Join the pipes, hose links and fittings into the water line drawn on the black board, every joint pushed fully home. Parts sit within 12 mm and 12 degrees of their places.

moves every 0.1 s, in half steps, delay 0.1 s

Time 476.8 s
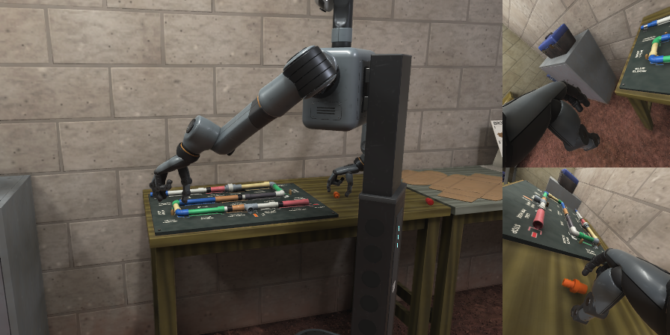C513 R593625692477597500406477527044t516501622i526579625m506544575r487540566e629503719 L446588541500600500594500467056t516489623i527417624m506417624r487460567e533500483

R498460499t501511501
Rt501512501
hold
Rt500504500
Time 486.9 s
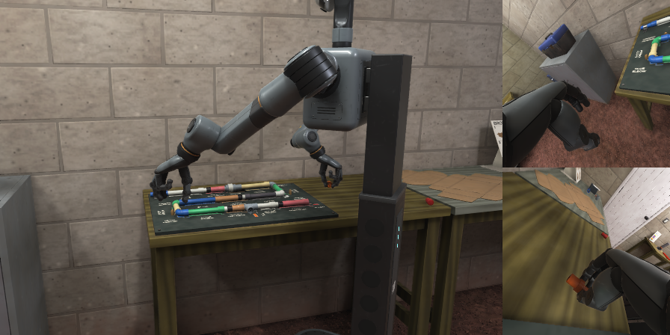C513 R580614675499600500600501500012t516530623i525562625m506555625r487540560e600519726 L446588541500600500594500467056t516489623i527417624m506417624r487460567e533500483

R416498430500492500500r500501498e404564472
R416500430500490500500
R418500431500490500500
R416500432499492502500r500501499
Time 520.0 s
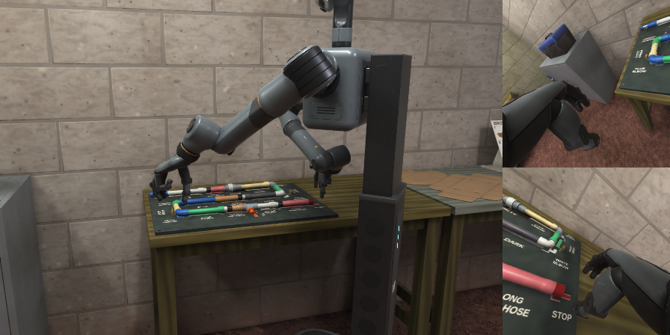C513 R569615656492597522496477597059t516509624i527585624m506585624r487540567e535538684 L446588541500600500594500467056t516489623i527417624m506417624r487460567e533500483

R500500500
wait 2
R500472500e484480492
R500444500e473464493
R500426500e473458497
R500424500e472454494
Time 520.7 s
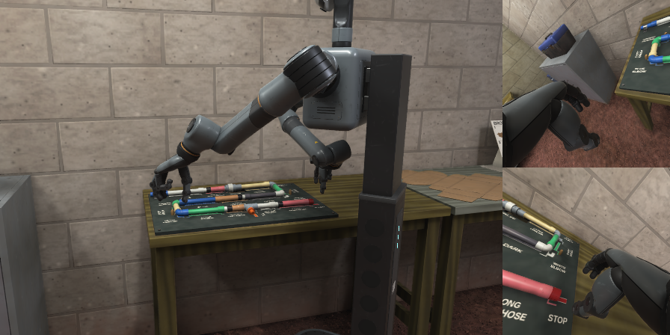C513 R569609655492597522495478597060t516509624i527585624m506585624r487540567e532534683 L446588541500600500594500467056t516489623i527417624m506417624r487460567e533500483

R499448502e479466493
R500480500e491486495
hold
hold
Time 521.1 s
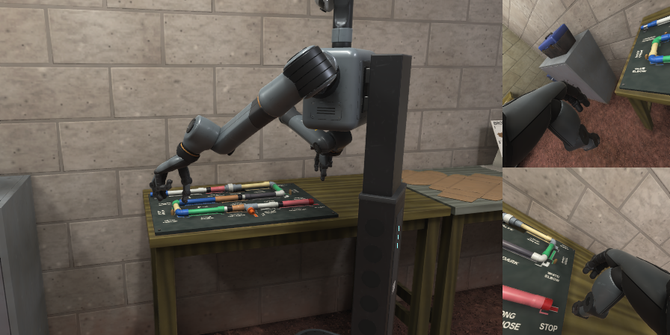C513 R569598655492597522496478597060t516509624i527585624m506585624r487540567e528527682 L446588541500600500594500467056t516489623i527417624m506417624r487460567e533500483

hold
hold
R480538502t500505500i500495500m500495500
R463576504
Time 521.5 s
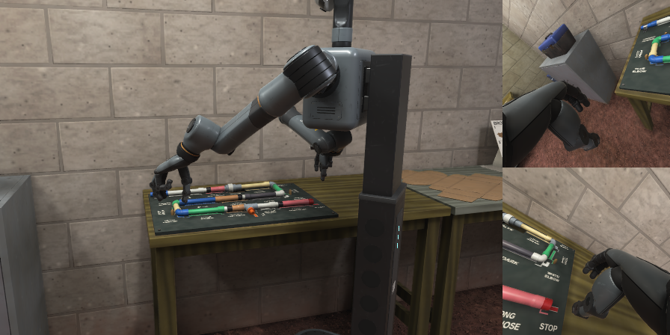C513 R568599655493597522496477597059t516509624i527585624m506585624r487540567e528527682 L446588541500600500594500467056t516489623i527417624m506417624r487460567e533500483

R456588504i500498500m500499500
R459586502t501512499i500495500m500496500r500500498
R474580501t500502500i500498500m500499500r500500499
R494568500t500498500i500500501r500500501
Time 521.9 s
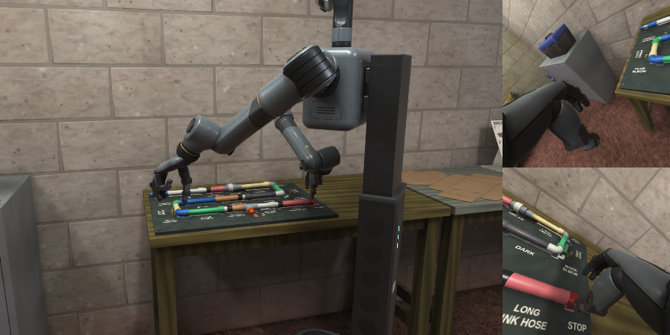C513 R559618656492597523496477597045t517518623i526579625m506580624r487540566e528530680 L446588541500600500594500467056t516489623i527417624m506417624r487460567e533500483

R503542499i500502500r500500501
R502518501
hold
R499508502t499495501
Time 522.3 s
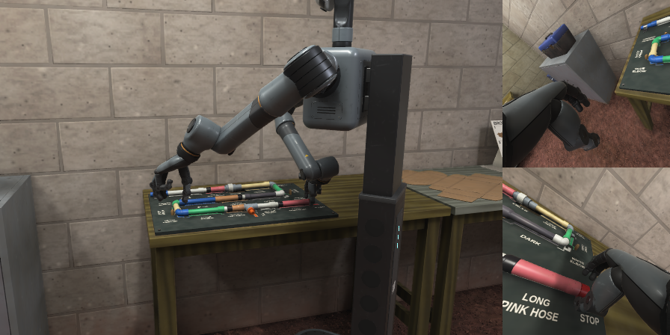C513 R559625656492597522496478597046t518518623i527580625m506580624r487540567e530534678 L446588541500600500594500467056t516489623i527417624m506417624r487460567e533500483

Rt499494501
Rt499493501
Rt499492501
Rt499491500
hold
R499508504t498490500
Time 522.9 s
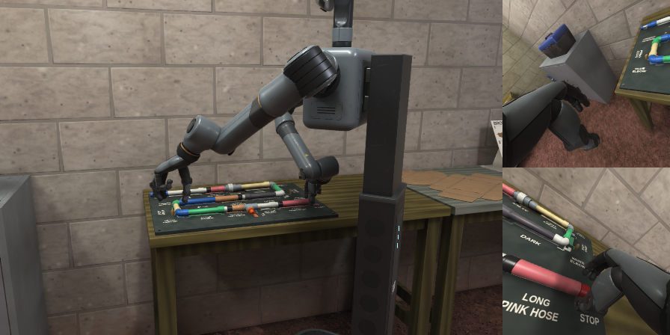C513 R559625656492597521496478598046t517518623i527580625m506580624r487540567e530534678 L446588541500600500594500467056t516489623i527417624m506417624r487460567e533500483

R499508504t498489501
R498508506
R498508506t499489501
R498510506
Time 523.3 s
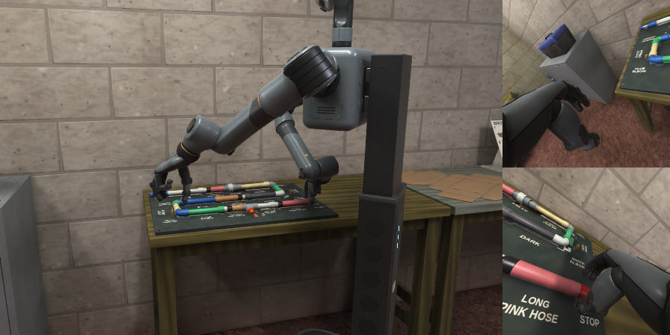C513 R559625656492597521496478598048t517515623i527580625m506580624r487540567e530534679 L446588541500600500594500467056t516489623i527417624m506417624r487460567e533500483

R499510504
hold
Rt499490500
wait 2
R499510504
R498510506
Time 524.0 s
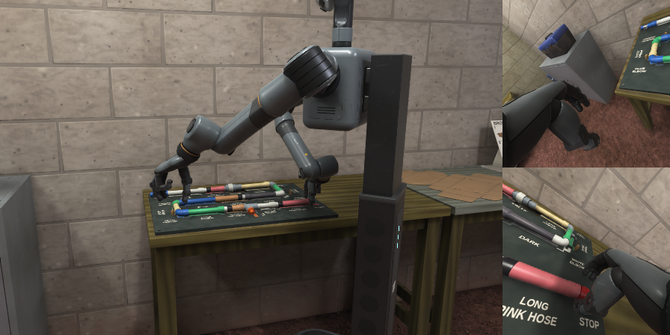C513 R559625657492597521496479598050t517513623i527580625m506580624r487540567e530533679 L446588541500600500594500467056t516489623i527417624m506417624r487460567e533500483

hold
Rt499492501
hold
Rt500493501
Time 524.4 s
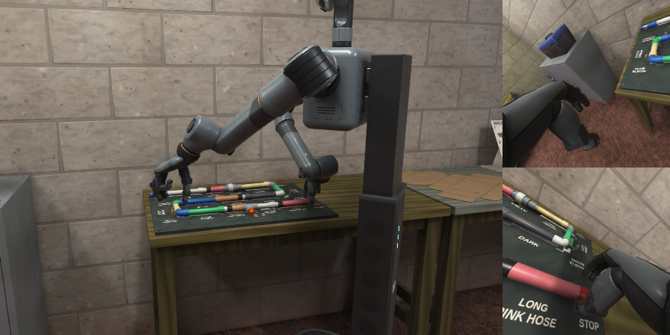C513 R559625657492598521496479598052t516512624i527580625m506580624r487540567e530533680 L446588541500600500594500467056t516489623i527417624m506417624r487460567e533500483

hold
Rt500493500
hold
Rt500494499
hold
R497512503t500494500
R496510505e506510502
Rt500495500
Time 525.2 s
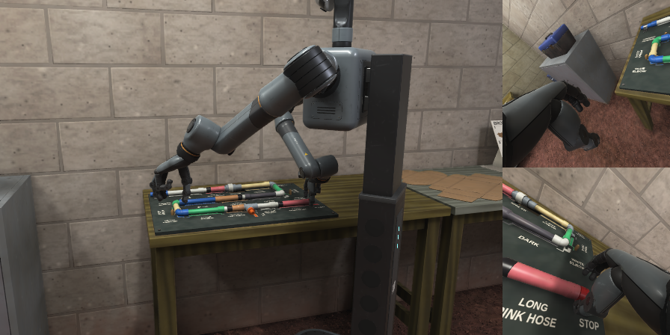C513 R559625657492598521496479598052t517512623i527580625m506580624r487540567e530533680 L446588541500600500594500467056t516489623i527417624m506417624r487460567e533500483

Rt500496500
R499510504
R499510504t501497501
Rt501498501
Rt501499501
hold
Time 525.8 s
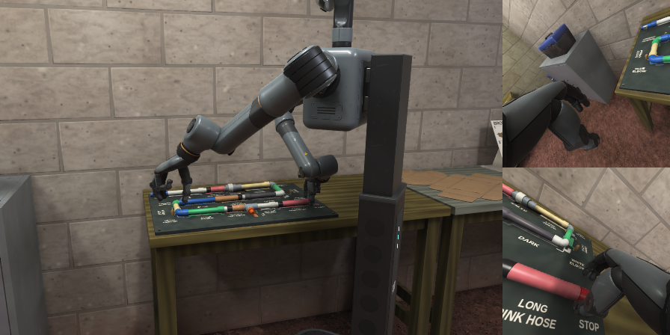C513 R559625657492598520495479598052t516511624i527580625m506580624r487540567e530533681 L446588541500600500594500467056t516489623i527417624m506417624r487460567e533500483

hold
R498512506t501499500
R497512508t501500500
hold
R497510508t501501501
hold
Rt501502501
Rt502503500
hold
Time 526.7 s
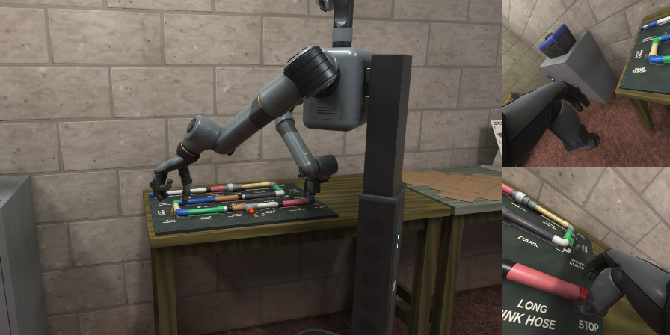C513 R559625658492598520495480598053t516511624i527580625m506580624r487540567e530533681 L446588541500600500594500467056t516489623i527417624m506417624r487460567e533500483

Rt502504500
hold
Rt502505500
R495510509
R496510511t502506500
R496510511
hold
Rt502508500
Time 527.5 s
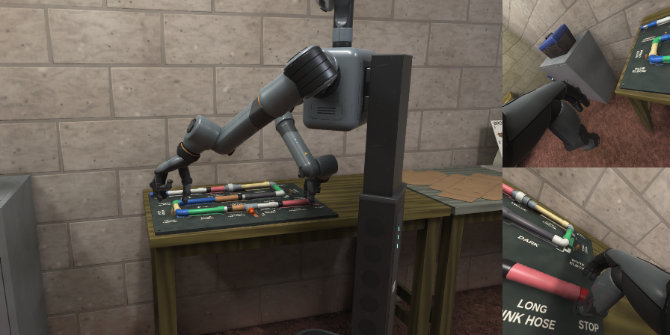C513 R559625658492598520495480598052t517511623i527580625m506580624r487540567e530533681 L446588541500600500594500467056t516489623i527417624m506417624r487460567e533500483

hold
Rt502509500
hold
Rt502509500
Rt502510500
hold
R498510506t502510500
R499510504
R499506504t502509500
R499502504
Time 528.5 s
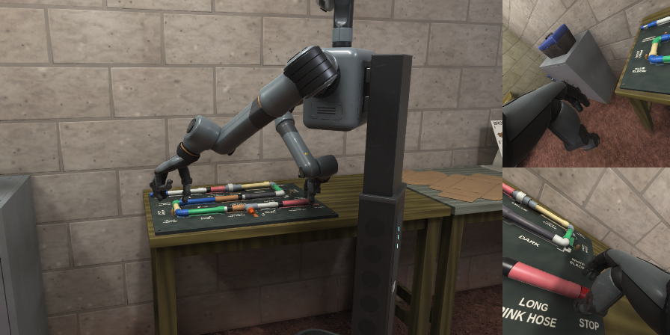C513 R559625657492598520495480598049t517514624i527580625m506580624r487540567e530533681 L446588541500600500594500467056t516489623i527417624m506417624r487460567e533500483

hold
R499502504
Rt501505500
hold
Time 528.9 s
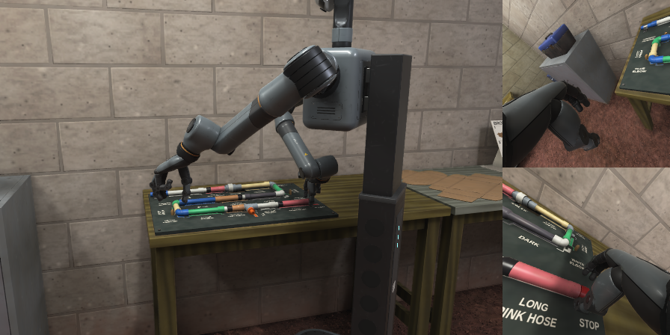C513 R559625657492597521495478598047t517516624i527580625m506580624r487540567e530534680 L446588541500600500594500467056t516489623i527417624m506417624r487460567e533500483

Rt501504500
hold
Rt501503499
hold
Rt501502499
R500502500t501502500
R501502496
